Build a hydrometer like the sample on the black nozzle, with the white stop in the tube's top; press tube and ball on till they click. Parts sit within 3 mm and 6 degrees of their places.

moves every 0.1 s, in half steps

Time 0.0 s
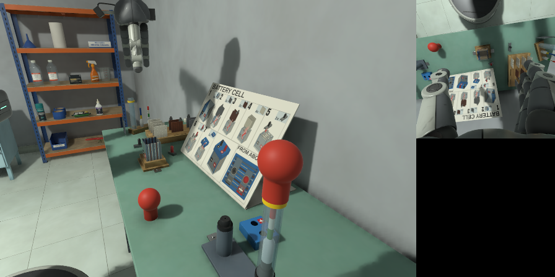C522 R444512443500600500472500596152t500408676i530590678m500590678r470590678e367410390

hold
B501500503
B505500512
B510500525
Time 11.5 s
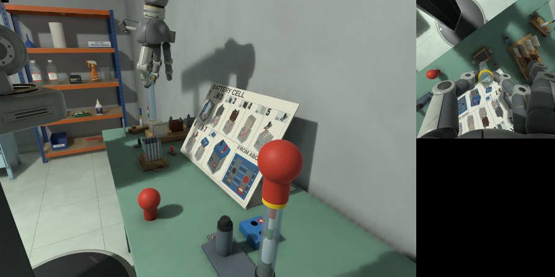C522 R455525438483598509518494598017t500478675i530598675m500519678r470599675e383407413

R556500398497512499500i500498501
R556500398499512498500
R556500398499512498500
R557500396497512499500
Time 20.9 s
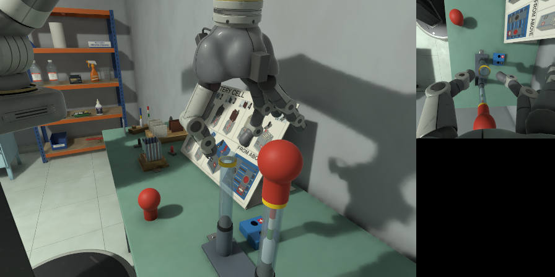C522 R508536341500598520589491544045t500465676i530624657m500533678r470624657e441440394

hold
R494500514t500508500m500492500e499496517
R487502531500502500500t500503500i500500501m500494499
R479504553500506500500t500517495i500496504m500474491r500495504
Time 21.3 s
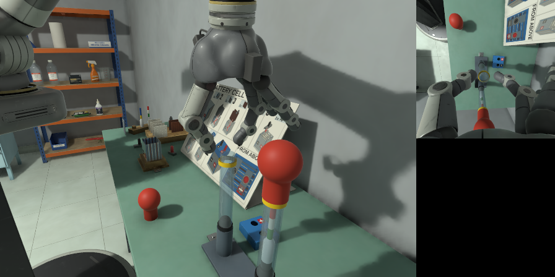C522 R507536346500598520590491543034t500469675i530625657m500527677r470624657e441439397

R471504568500506500500t500504500i500500501m500496500r500501500
R463506583500506500500t500503501m500500502
R460506592500508500500t500500501m500502502r500502498
R457506597501510502500t500518494i500498502m500473489r500496504
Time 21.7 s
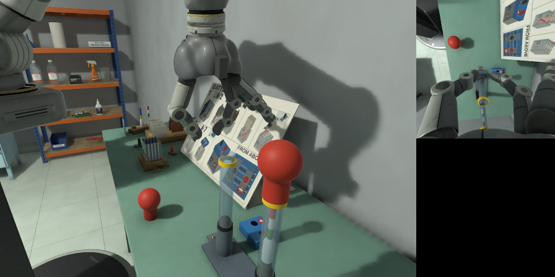C522 R498538365502598520592491537020t500475675i530623658m500519676r470624657e432430408

R458508599501510502500t500501501i500501499m500502501r500501500
R459508597499508503500t500508498i500499500m500491497r500498502e448468554
R459508597501508502500t500492503i500502498m500515506r500502498e446470548
R457508597500508500500t500494502i500504496e443470539
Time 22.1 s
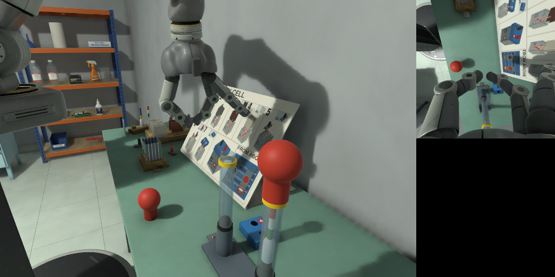C522 R489540387503598520595491530012t500480674i530620661m500515676r470622660e419422420

R457506597500508500500i500503497
R457506597501508502500i500505496
R459508597501508502500i500503497m500502500
R460508599500508500500i500505496
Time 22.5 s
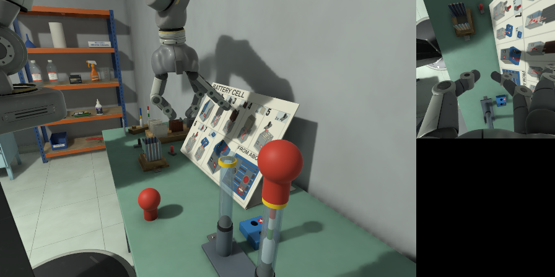C522 R480542408504598519597491524023t500476676i530621660m500522678r470622659e406415426

R457508597500508500500i500504496
R457508597501508502500i500503497
R459508597501508502500
R459508597500508500500
